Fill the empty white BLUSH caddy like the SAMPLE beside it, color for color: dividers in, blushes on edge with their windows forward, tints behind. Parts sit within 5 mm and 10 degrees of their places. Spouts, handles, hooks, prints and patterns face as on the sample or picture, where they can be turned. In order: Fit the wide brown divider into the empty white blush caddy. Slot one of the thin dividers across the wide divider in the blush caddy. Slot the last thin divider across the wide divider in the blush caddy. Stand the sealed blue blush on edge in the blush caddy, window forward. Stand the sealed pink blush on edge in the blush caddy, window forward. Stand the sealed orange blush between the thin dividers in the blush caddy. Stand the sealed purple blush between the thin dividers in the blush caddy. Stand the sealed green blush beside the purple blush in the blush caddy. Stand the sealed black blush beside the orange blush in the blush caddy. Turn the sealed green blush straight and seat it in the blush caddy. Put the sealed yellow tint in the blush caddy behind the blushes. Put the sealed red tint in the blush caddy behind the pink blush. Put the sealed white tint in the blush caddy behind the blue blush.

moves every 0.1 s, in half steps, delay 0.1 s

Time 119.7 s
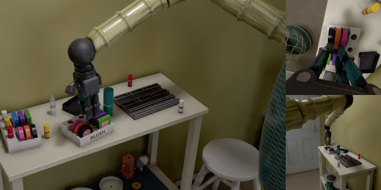C532 R465711564511599506449500586023e555609617

R438496492502572491500
R437500493501572493500
R436502492501572493500
R437502490499572492500
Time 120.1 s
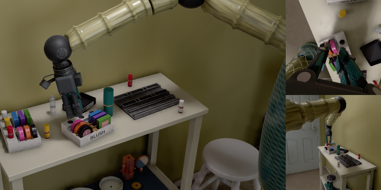C532 R451710562520598499501501600028e546616605

R437504490498570493500
R443508493497564495500
R450512494497558495500
R457516494497546497500
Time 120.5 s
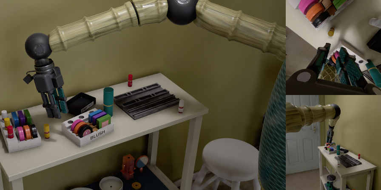C532 R439710561523597488546500589028e539627594

R463518494498532499500
R476518497500518500500
R486516498500508500500
hold
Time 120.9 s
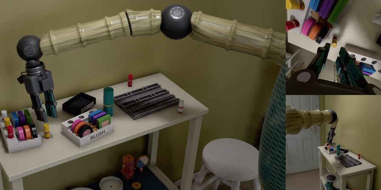C532 R430714559521596479571500570028e535636587

hold
hold
hold
R501502498505504504500
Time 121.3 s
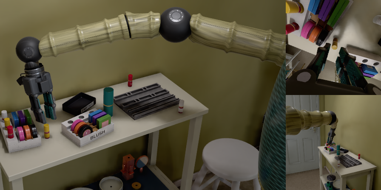C532 R429715559520595478573500569028e535638586

R501502498508508507500
R501502498514512512500
R501506498518518516500
R501506498520522517500
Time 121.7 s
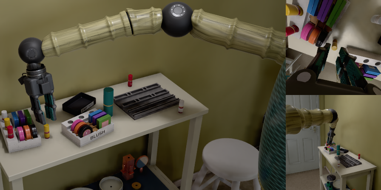C532 R429716559514598483576500565028e536633589

R502508501521522516500
R500510503518518513500
R499514502513512509500
R499522502507506504500
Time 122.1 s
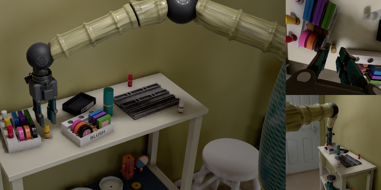C532 R429718559501600496585501552028e538622590

R500530500
R500530500
R501522498
R501510498
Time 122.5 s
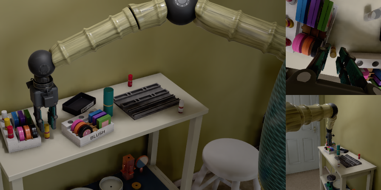C532 R429724559500600500587500550028e538624589

hold
hold
R501500498500500500484
hold
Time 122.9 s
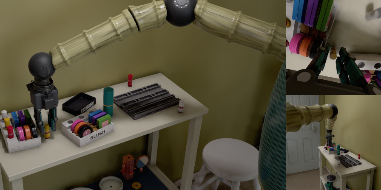C532 R429725559500600500587500550028e538625589

hold
hold
hold
R500500500500500500496
hold
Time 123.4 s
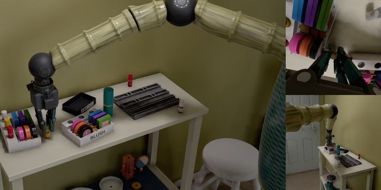C532 R429725559500600500587500550015e538625589

hold
R498486499
R500470500500498500500
R506458502500484500500
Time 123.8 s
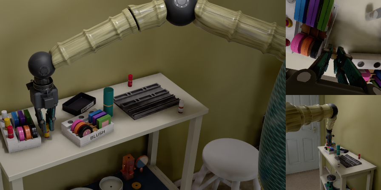C532 R429723559500600500587500550014e538624589

R510454506500466500500
R512460510500446500500
R518470510500432500500
R521480513500426500500
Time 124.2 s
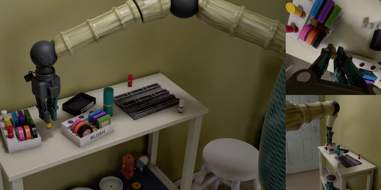C532 R432715561499600500567501574014e540619593

R522480514498424499500
R522482514498424499500
R522484514500424500500
R525488514500424500500
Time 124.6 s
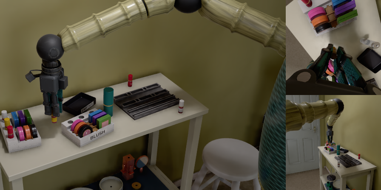C532 R436710564499600499516501599014e544618602

R527490515500424500500e518494534
R525490517500426500500
R527490515501426498500
R528494514501424498500
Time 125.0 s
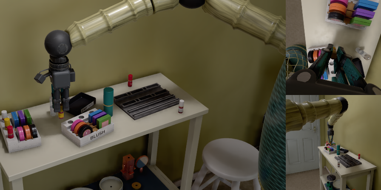C532 R441708567499600500466500594014e548616610

R528496516500424500500
R525496517498424499500
R527498518498424499500
R527500515500424500500
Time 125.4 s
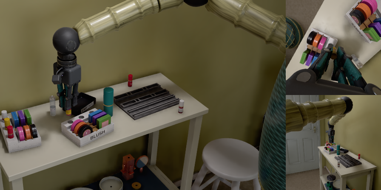C532 R448707571499600499416500554014e553617618

R527500515501426498500
R527502515501428498500
R525506514500434500500
R525510514498446499500
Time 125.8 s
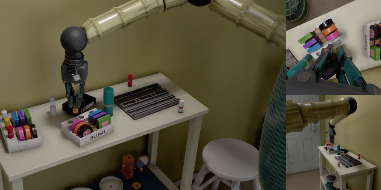C532 R454708574499600500400499502014e557620625

R524512513498460499500
R513516509500478500500
R507518504500492500500
R503512500501498498500
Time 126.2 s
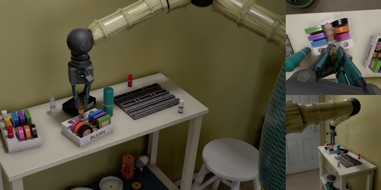C532 R458711577500600499403499477014e560622630

hold
hold
hold
R500506500
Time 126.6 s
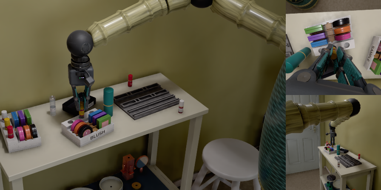C532 R458712577500600500403500477014e560623630

R498512499
R498514499
R500510500
R500512500
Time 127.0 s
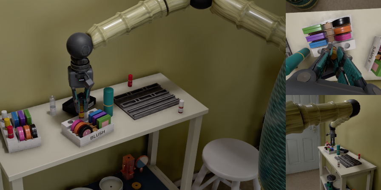C532 R458714577500600500403500477014e560624630

R500514500
R501514498
R501510498
hold
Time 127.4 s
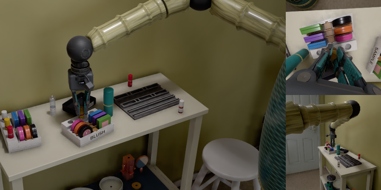C532 R458717577500600500403500477014e559625630

R500500500
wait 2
R500500500500500500510
R500500500500500500508
hold
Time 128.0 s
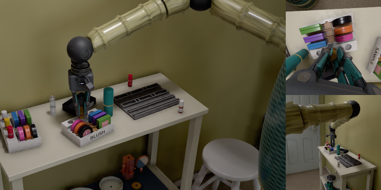C532 R458717577500600500403500477015e559626630

hold
hold
hold
R500484500
R500466500
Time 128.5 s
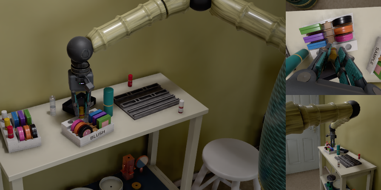C532 R458717577500600500403500477023e559626630

R505446507
R514438520500498500500
R528442551502496501500e542460534
R544458578504494501504e557466550
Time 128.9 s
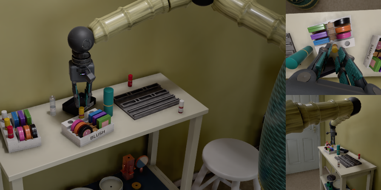C532 R459707579500600500403500476023e562620632

R553472594504490501500e566474558
R556488597504488501500
R555496598506490500500
R555500598506490500500
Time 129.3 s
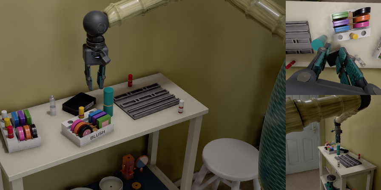C532 R468701595498600503404499470027e576614644

R554498597506490502500
R556498597506490502500
R556500597506488500500
R555502598507488501500
